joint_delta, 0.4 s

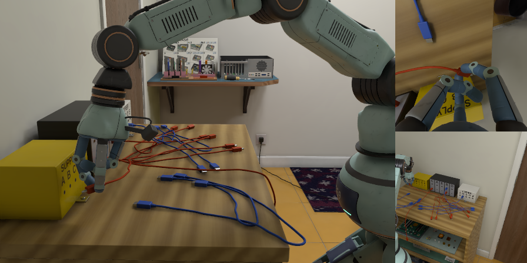R joints -25 44 58 -1 56 -19, 605 299 883, 16 14 -98, 71 67 21, 19, tips 0 28 100, 12 1 142, -12 1 143. Torso joints 185. Base. Camera 405 944 1160, 2 -96 -26, -100 -2 -1

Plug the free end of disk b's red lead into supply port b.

R493482548402450875485t500500500i483498491m517498491 B500500500
